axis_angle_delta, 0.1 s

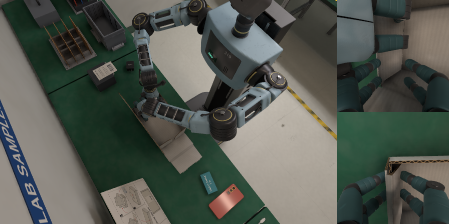R 422 -114 46, 0 1 -100, -4 100 1, 15, tips 19 -13 127, 19 18 130, -19 19 130, -19 -12 128. L 495 -78 86, 2 -45 -89, -4 89 -45, 40, tips 18 28 131, 19 -28 131, -19 -28 131, -19 28 131. Base. Camera 663 366 1102, -24 -32 -91, -83 56 2

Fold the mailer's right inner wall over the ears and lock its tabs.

right position: 0.0 0.1 0.0; rotation: -0.99 -0.09 -0.08 0.2; gripper: 0.1; thumb: 0.0 1.5 -0.7; index: 0.0 -3.1 -1.7; middle: 0.0 -3.1 -1.7; ring: 0.0 2.7 -1.6
left position: -0.3 2.0 1.0; rotation: -1.00 0.08 0.00 1.4; gripper: 4.0; index: 0.0 0.0 0.1; middle: 0.0 0.1 0.0; ring: 0.0 0.0 0.0
base: 0.0 0.0 0.0
